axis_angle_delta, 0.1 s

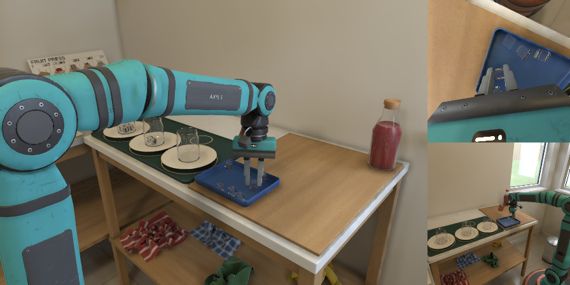R 610 -53 48, -12 -5 -99, -45 89 0, 21. Camera -60 -451 500, 72 57 -40, 61 -79 -4

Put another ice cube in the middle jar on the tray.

position: 0.5 3.4 3.9; rotation: 0.20 -0.28 -0.94 3.0; gripper: 1.8
